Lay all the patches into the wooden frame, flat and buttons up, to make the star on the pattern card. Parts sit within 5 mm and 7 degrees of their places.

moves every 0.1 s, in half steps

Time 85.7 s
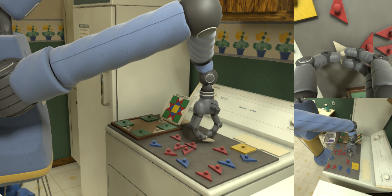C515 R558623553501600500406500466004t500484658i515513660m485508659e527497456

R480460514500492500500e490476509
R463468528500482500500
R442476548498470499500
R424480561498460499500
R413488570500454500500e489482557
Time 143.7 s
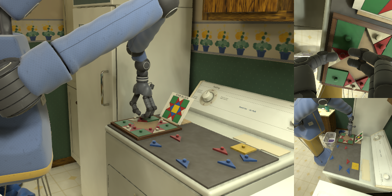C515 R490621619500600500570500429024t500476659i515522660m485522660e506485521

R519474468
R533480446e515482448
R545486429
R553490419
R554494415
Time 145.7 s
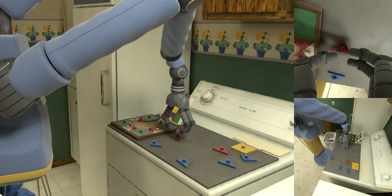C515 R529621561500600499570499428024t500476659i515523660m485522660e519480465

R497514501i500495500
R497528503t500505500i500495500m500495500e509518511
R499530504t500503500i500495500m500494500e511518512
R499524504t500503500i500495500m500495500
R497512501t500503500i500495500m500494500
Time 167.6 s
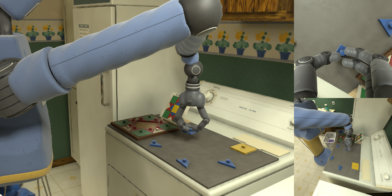C515 R541617556500600499404500530004t500484658i515513661m485509659e526496453

R415498570502464501500
R413496570500466500500
R414496568500466500500
R415498570501466503500
R415498570501464503500e491494571
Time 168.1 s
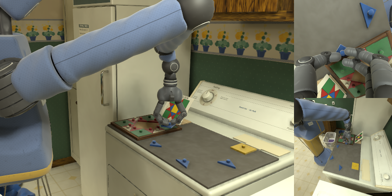C515 R521617573500600499400500501004t500484658i515512661m485509659e525493470

R415498570502466501500e487490576
R421504566502468501500e488496572
R430512557500472500500
R448514541500478500500
R465512528502486501500
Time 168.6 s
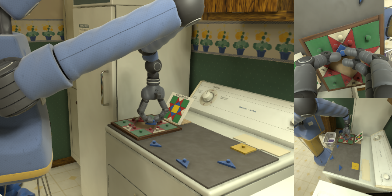C515 R502619589500600499404500473004t500484658i515512661m485509659e522491489

R483506513
hold
hold
R496508501
R495518503
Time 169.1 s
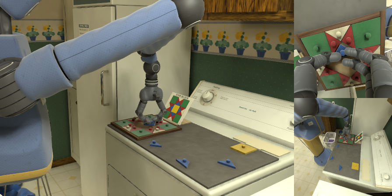C515 R501621590500600500404500472004t500484658i515512661m485509659e522493491

R495522503500498500500
R497520503
R497514501
R497508501
R499502497i500496498
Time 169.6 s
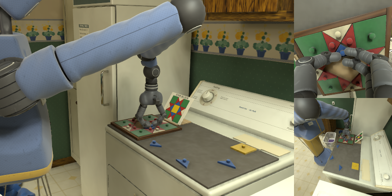C515 R501625590500600500404500471004t500484658i515512661m485509659e523496492

R499500496
R501500496
hold
hold
R497498501
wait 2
R497500501t500501500i500498499
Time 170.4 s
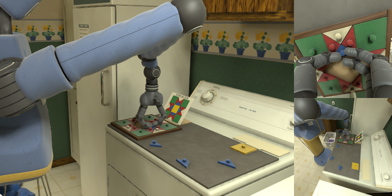C515 R501626589500600500404500471004t500484658i515512661m485509659e524497491

Rt500499500i500499500
R497500501t500498500i500502500m500502500
Rt500497500i500503500m500503500
Rt500496500i500505500m500505500
Rt500493500i500509500m500511500
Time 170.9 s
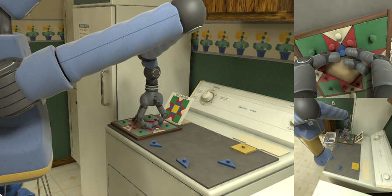C515 R501626589500600500404500471008t500481659i515514660m485510659e524497491

R497492501t500493501i500511500m500511501
R497482501t500494501i500510500
R497470501t500499500i500503500e491480495
R499462497t500501499i500499500
R510466484500504500500t500502499
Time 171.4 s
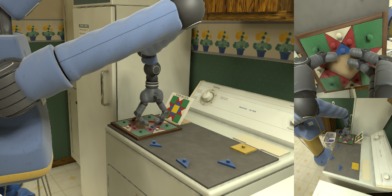C515 R501621589500600500404500471026t500475659i515524660m485522660e522493490

R524474466500510500500i500498500
R544482445498516499500
R556486428498518499500
R562490418500520500500e512502409
R564494412500522500500e511506406
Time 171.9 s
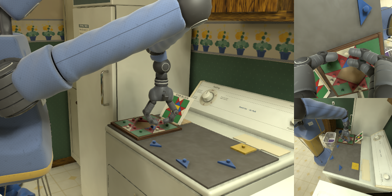C515 R513617574500600500401500484024t500476658i515523660m485522660e524491472

R566498412498522499500e508508408
R568498413498522499500e505510411
R568498413498522499500e502510412
R568496413498524499500e501510411
R566498412498524499500e497512415
